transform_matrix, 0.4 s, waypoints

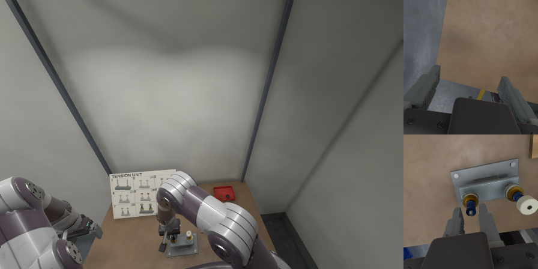R 339 65 140, 0 0 -100, -13 -99 0, 26. L 381 429 237, 0 0 -100, 0 -100 0, 94. Base. Camera 30 -16 959, 81 -19 -56, -23 -97 0
right matrix: 0.992 -0.130 -0.003 0.339 -0.130 -0.992 -0.005 0.065 -0.003 0.005 -1.000 0.140; gripper: 0.026
left matrix: 1.000 0.000 -0.003 0.381 0.000 -1.000 -0.003 0.429 -0.003 0.003 -1.000 0.237; gripper: 0.094
base: 0.000 0.000 0.000

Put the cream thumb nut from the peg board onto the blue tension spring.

right matrix: 0.992 -0.129 -0.002 0.352 -0.129 -0.992 -0.003 0.018 -0.001 0.004 -1.000 0.195; gripper: 0.030
left matrix: 1.000 0.000 -0.003 0.380 0.000 -1.000 -0.002 0.429 -0.003 0.002 -1.000 0.237
